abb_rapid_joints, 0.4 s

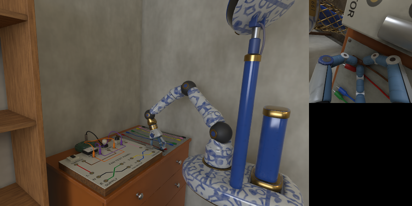R joints 29 48 33 96 -21 71 21, 440 -33 908, -44 6 -89, 88 -13 -45, 15, tips 0 -17 131, 13 7 133, -13 6 132. Torso joints 573. Base. Camera -158 940 1439, 55 -81 -18, -82 -57 4
MoveAbsJ [28.8,48.0,32.8,96.2,-21.5,70.6,21.1], vmax, fine, tool0;
g_MoveTo 14.9;
Set_thumb [0.0,-16.8,131.4];
Set_index [13.2,7.2,132.7];
Set_middle [-12.9,6.3,132.2];
Set_torso [572.6];
Set_base [0.0,0.0,0.0];

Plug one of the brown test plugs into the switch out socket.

MoveAbsJ [28.9,48.6,32.7,96.2,-21.6,70.1,21.0], vmax, fine, tool0;
g_MoveTo 0.0;
Set_thumb [0.0,-15.9,132.4];
Set_index [7.9,4.6,132.8];
Set_middle [-11.3,6.4,132.7];
Set_torso [571.7];
Set_base [0.1,-0.1,0.0];
